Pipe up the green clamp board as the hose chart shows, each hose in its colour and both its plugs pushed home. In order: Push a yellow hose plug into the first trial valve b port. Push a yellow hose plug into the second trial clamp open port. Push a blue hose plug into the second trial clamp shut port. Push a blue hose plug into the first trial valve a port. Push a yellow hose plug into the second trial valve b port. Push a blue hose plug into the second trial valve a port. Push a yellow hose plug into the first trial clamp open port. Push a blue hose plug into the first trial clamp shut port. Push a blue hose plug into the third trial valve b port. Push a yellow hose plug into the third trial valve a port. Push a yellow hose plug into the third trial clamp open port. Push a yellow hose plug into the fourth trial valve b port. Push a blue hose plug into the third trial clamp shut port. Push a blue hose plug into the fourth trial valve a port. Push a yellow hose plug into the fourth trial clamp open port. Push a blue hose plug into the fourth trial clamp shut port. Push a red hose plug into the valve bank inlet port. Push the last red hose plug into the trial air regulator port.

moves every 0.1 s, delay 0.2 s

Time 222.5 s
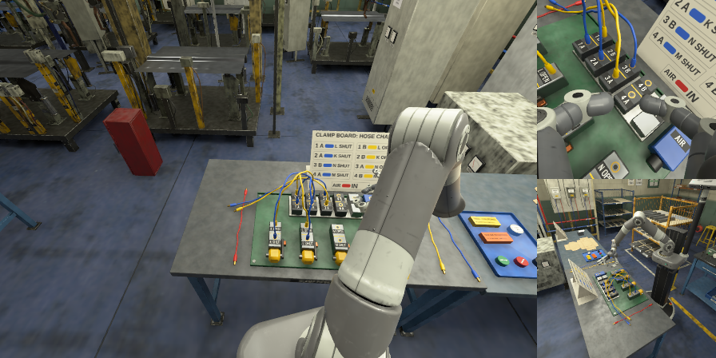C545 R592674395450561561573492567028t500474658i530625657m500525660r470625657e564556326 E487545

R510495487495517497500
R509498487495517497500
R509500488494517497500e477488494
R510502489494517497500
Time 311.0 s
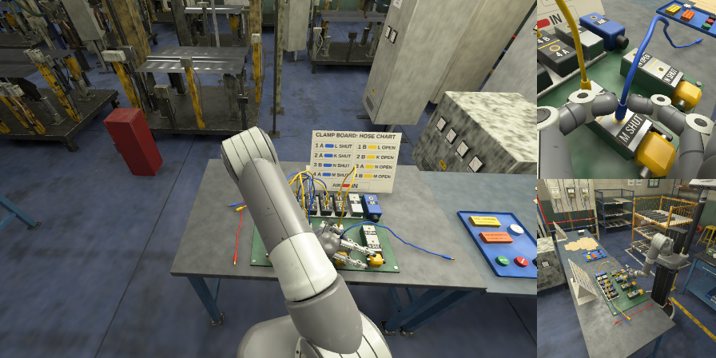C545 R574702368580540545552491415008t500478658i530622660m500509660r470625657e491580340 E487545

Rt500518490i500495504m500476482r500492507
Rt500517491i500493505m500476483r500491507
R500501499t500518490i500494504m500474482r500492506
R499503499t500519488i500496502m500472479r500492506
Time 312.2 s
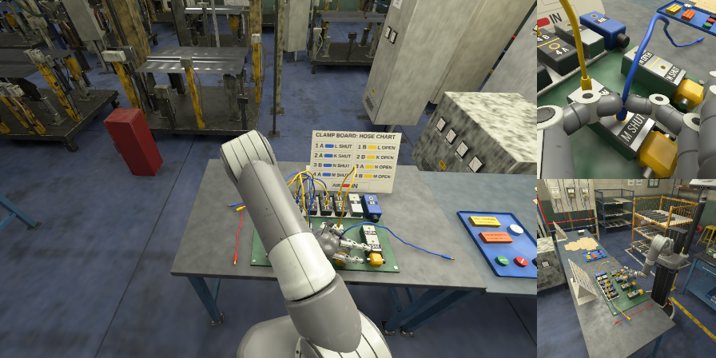C545 R575704369580540545552492415001t500484657i530602674m500508659r470601674e490583342 E487545

Rr500497501
Rr500496502
hold
R500509499i500506497m500471479r500498501
R500506500t500513492m500480486r500507496
R501501500t500500499i500511493m500500496r500517491e506497502
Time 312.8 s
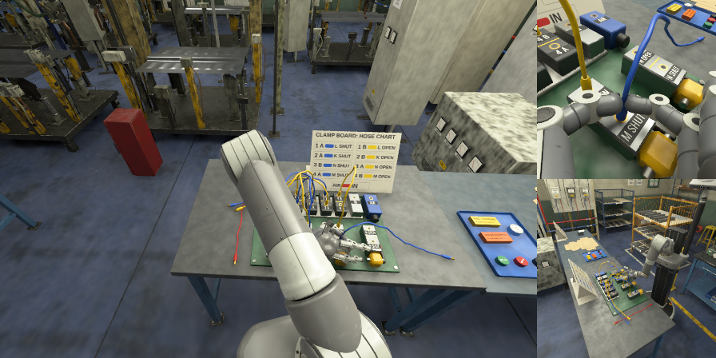C545 R575704369580540545552492415001t500484657i530603673m500508659r470595676e490582342 E487545

R500494499498502502500t500491502i500515489m500514500r500521487e509486497
R501485498498504504500t500489502i500512491m500517501r500518488e511473490
R505473497496505506500t500490501i500509493m500516502r500512491e517457481
R510467497495505508500t500495500i500507494m500507501r500509492e527445473
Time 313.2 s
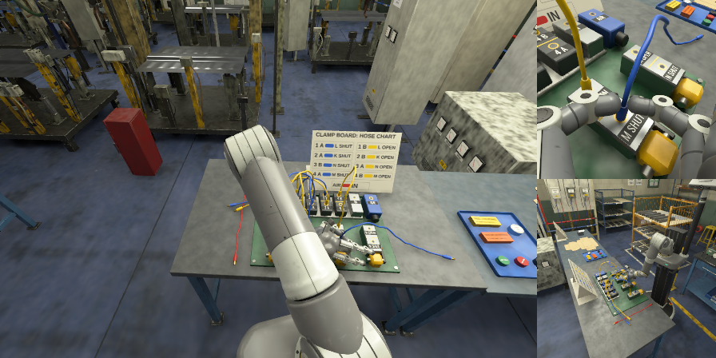C545 R574701367580544542550492414017t500478658i530617663m500518659r470616664e493576339 E487545

R519464497494504510500t500499499i500505495m500501500e531444467
R528465496493503511500m500499500e537447464
R535467496493501511500i500502498r500503497
R542469496494498511500i500503497r500503497
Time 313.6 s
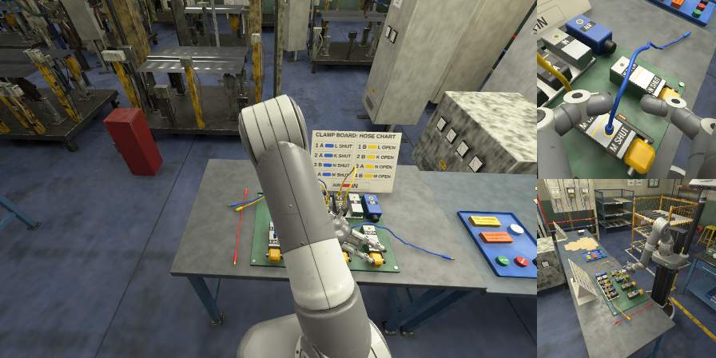C545 R582687366574558533546491412028t500473657i530621660m500525660r470620661e507552326 E487545

R546472498494496511500i500503497r500503497
R548475498493494511500i500505496r500503497
R550478498493491510500i500503497r500503497
R551481498493489510500r500506495
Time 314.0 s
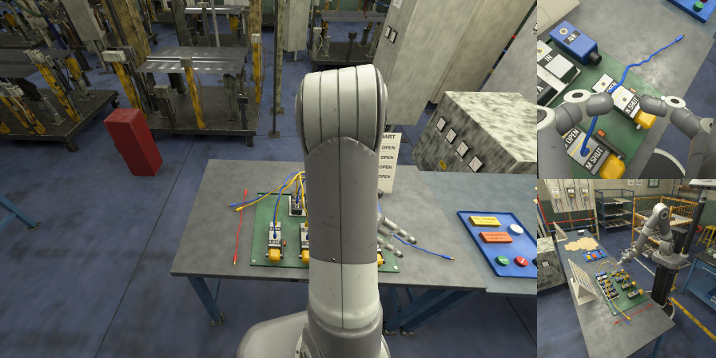C545 R601674365562573530553490416028t500474657i530620661m500525660r470619662e527537310 E487545

R549484498493487509500i500505496
R544487498493486508500i500503497r500507493
R539490497493485507500r500503497
R534492498494484506500i500505496r500502498
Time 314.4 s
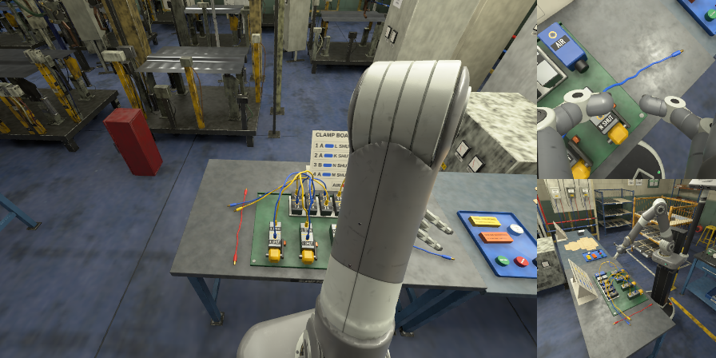C545 R622668364546583532569490428028t500474657i530621660m500525660r470623658e540534303 E487545

R530494498494484505500i500503497
R525496499494483505500r500504496
R520498500495483504500i500505496
R519499499495483503500i500503497
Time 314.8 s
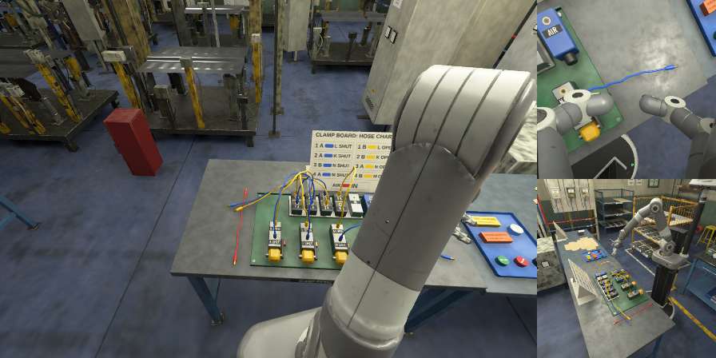C545 R635665363530590533586490449028t500474657i530619662m500525660r470622659e553536302 E487545

R517500498495483503500r500503497
R514502499496483502500i500505496
R512503499496483502500i500505496
R512503499495483501500r500503497
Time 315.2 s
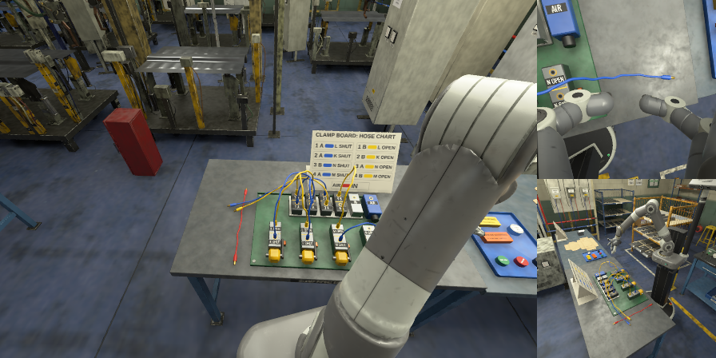C545 R642665362518593532596490474028t500474657i530619662m500525660r470621660e563539302 E487545

R511505499496482501500i500503497
R509507499496482501500
R509507499496483500500r500503497
R508508499496483500500
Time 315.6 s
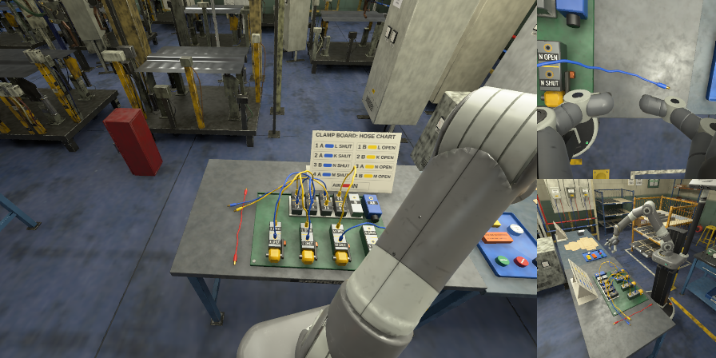C545 R647668361508595529600491502028t500474657i530624658m500525660r470620661e571544304 E487545

R508509499496482500500
R509510499496482500500r500503497
R509512499496483500500
R510513499496483499500r500503497
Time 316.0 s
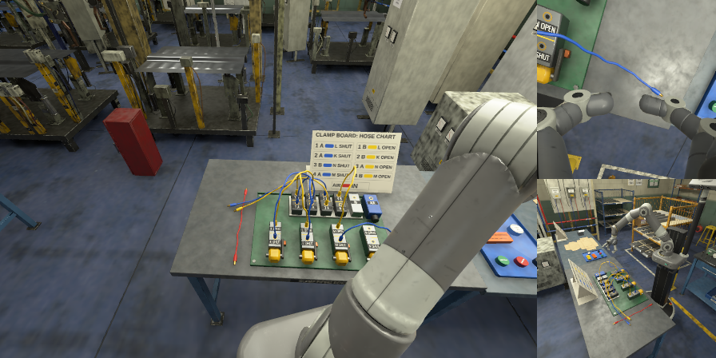C545 R651672361500597524595492530028t500474657i530625657m500525660r470619662e578549306 E487545

R511515500496482498500r500507494
R514518499496483498500
R516521499496483498500r500508493
R518524499496483497500r500503497
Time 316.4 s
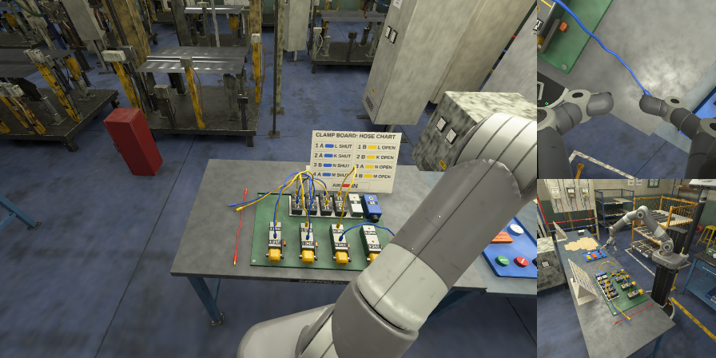C545 R655677360497598518585493552028t500474657i530625657m500525660r470620661e583554308 E487545

R520527499495483496500
R522529499495483496500
R524531498496483496500
R525533497496483495500
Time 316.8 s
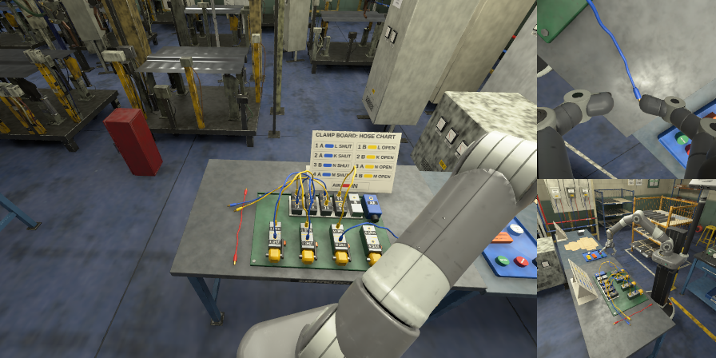C545 R665690360497600509565495576028t500474657i530625657m500525660r470625657e594567313 E487545

R523533496496484495500
R520532497497484495500
R518531497498486495500
R514530496499490496500
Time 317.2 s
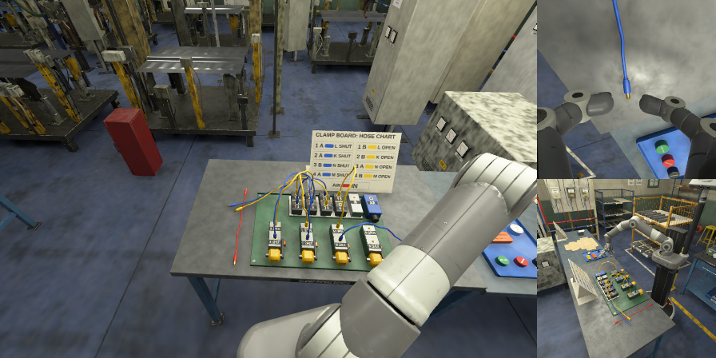C545 R675705358501600503543497590028t500474657i530625657m500525660r470625657e601581316 E487545

R508527498499494497500
R503522499500497498500
R501514500500499498500
hold
